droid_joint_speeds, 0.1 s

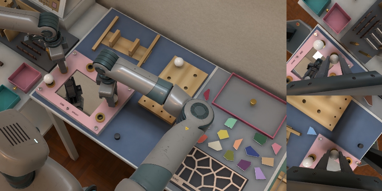R joints 79 9 -82 105 80 -99 164, 506 58 842, 0 0 -100, -94 -34 0, 36. L joints 107 55 -118 117 93 -73 -164, 531 313 842, 0 -1 -100, 68 73 -1, 36. Torso joints 620. Base. Camera -43 -431 2226, 40 25 -88, 51 -86 -2

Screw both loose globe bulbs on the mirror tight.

[0.00, 0.00, 0.00, -0.01, 0.01, 0.00, 0.00, 0.59, 0.00, 0.01, 0.00, 0.00, 0.00, 0.01, 0.02, 0.59, 0.000, 0.000, 0.000, 0.00]
